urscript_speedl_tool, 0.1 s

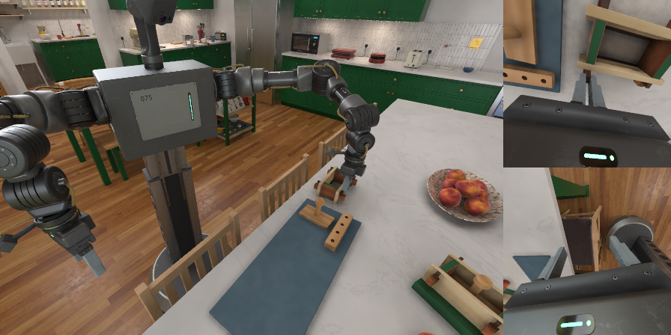R -371 494 333, 13 99 -9, -84 16 52, 80. L 369 582 725, 0 100 -1, 64 1 77, 7. Base. Camera 667, 0 56 83, 100 -1 0

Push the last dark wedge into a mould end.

speedl(in_tool([0.000, 0.000, 0.000, 0.00, 0.00, 0.00]), a=5) # right
rq_move(69) # right
speedl(in_tool([0.003, 0.000, 0.061, 0.00, 0.00, 0.00]), a=5) # left
rq_move(255) # left
set_base([0.000, 0.000, 0.00])
